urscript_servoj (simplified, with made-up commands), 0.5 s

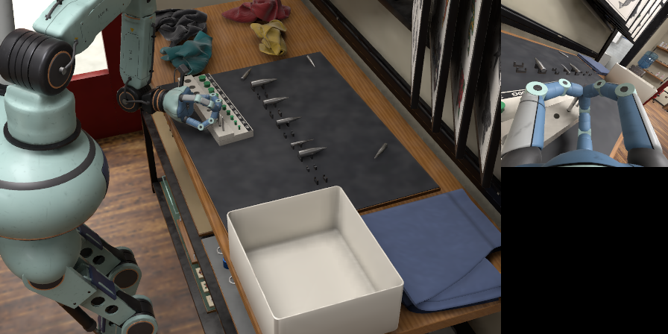R joints -45 71 114 90 -98 101, 385 88 93, 72 -70 5, -70 -72 -1, 0, tips 0 -11 132, 5 2 133, -5 3 132. Torso joints 282. Base. Camera -45 -1430 1151, 25 74 -62, 94 -34 -3
servoj([-0.7778, 1.2474, 1.9830, 1.5725, -1.7153, 1.7596])
rq_move(255)
set_thumb([0.000, -0.011, 0.132])
set_index([0.005, 0.002, 0.133])
set_middle([-0.005, 0.003, 0.132])
set_torso([0.282])
set_base([0.000, 0.000, 0.0000])

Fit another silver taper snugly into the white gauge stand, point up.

servoj([-0.7687, 1.2682, 1.9680, 1.5637, -1.7170, 1.7652])
rq_move(239)
set_thumb([0.000, 0.003, 0.121])
set_index([-0.016, -0.009, 0.112])
set_middle([0.015, -0.008, 0.113])
set_base([0.000, 0.000, -0.0001])
